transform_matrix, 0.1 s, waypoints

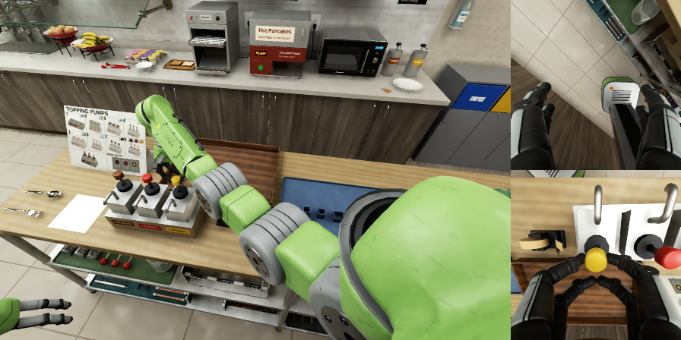R 697 -133 233, 0 0 -100, 68 73 0, 25, tips 19 -20 147, 18 21 146, -18 8 142, -18 -7 142. L 470 319 189, 0 0 -100, 0 -100 0, 126, tips 18 74 147, 18 -74 147, -18 -74 147, -18 74 147. Base. Head -35 45. Camera 102 -46 804, 58 -41 -71, -57 -82 0
right matrix: -0.731 0.682 -0.004 0.697 0.682 0.731 -0.002 -0.133 0.002 -0.004 -1.000 0.233; gripper: 0.025; thumb: 0.019 -0.020 0.147; index: 0.018 0.021 0.146; middle: -0.018 0.008 0.142; ring: -0.018 -0.007 0.142
left matrix: 1.000 -0.001 -0.001 0.470 -0.001 -1.000 0.002 0.319 -0.001 -0.002 -1.000 0.189; gripper: 0.126; thumb: 0.018 0.074 0.147; index: 0.018 -0.074 0.147; middle: -0.018 -0.074 0.147; ring: -0.018 0.074 0.147
base: 0.000 0.000 0.000
head: -0.611 0.785

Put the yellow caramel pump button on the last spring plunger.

right matrix: -0.724 0.690 0.000 0.696 0.690 0.724 0.003 -0.133 0.002 0.002 -1.000 0.229; gripper: 0.011; thumb: 0.019 -0.010 0.143; index: 0.016 0.009 0.142; middle: -0.018 0.010 0.143; ring: -0.018 -0.009 0.143
left matrix: 1.000 -0.001 0.000 0.470 -0.001 -1.000 0.002 0.318 0.000 -0.002 -1.000 0.189
head: -0.608 0.786
